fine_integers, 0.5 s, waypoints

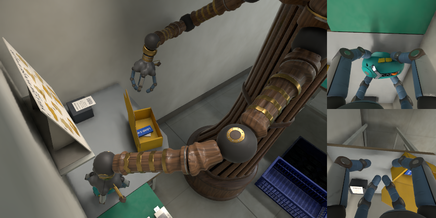R 657 -119 950, 27 20 -94, 13 96 24, 48, tips 0 -52 179, 52 0 179, 0 15 179, -15 0 179. L 832 401 878, 11 -18 -98, 24 96 -15, 79, tips 0 46 179, 52 1 178, -1 -52 179, -51 -1 179. Base. Camera 700 798 1808, -14 -65 -75, -99 14 6
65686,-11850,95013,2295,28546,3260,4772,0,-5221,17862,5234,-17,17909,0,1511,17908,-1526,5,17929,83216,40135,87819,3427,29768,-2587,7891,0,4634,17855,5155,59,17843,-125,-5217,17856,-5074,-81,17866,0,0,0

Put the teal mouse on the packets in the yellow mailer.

65603,-11781,95077,2296,28542,3253,4792,0,-5228,17861,5226,-23,17915,0,1521,17907,-1529,7,17903,65416,37903,89495,-2197,29899,-2103,6387,0,3321,17424,3655,-340,17343,5,-3322,17324,-3252,263,17353,0,12,-4
